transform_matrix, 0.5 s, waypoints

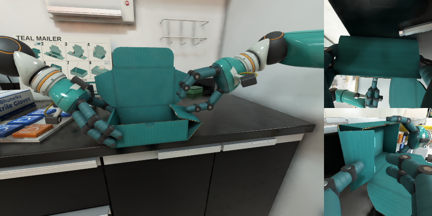R 517 -88 90, -4 86 -51, -14 50 86, 34, tips 0 -31 147, 12 20 147, -12 20 147. L 500 93 32, 8 -74 -67, 99 11 -1, 107, tips 0 62 146, 12 -62 147, -12 -62 147. Base. Head -3 20. Camera 200 -5 182, 94 -5 -34, -6 -100 0
right matrix: -0.990 -0.135 -0.043 0.517 -0.106 0.497 0.861 -0.088 -0.095 0.857 -0.506 0.090; gripper: 0.034; thumb: 0.000 -0.031 0.147; index: 0.012 0.020 0.147; middle: -0.012 0.020 0.147
left matrix: -0.083 0.993 0.078 0.500 0.662 0.114 -0.741 0.093 -0.745 -0.010 -0.667 0.032; gripper: 0.107; thumb: 0.000 0.062 0.146; index: 0.012 -0.062 0.147; middle: -0.012 -0.062 0.147
base: 0.000 0.000 0.000
head: -0.058 0.351

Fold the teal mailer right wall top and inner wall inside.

right matrix: -0.990 -0.132 -0.044 0.521 -0.111 0.553 0.826 -0.142 -0.085 0.823 -0.562 0.073; gripper: 0.039; thumb: 0.000 -0.029 0.147; index: 0.012 0.021 0.147; middle: -0.012 0.021 0.146
left matrix: -0.076 0.994 0.078 0.501 0.662 0.109 -0.741 0.093 -0.745 -0.005 -0.667 0.032; gripper: 0.092; thumb: 0.000 0.035 0.148; index: 0.012 -0.041 0.149; middle: -0.012 -0.037 0.149
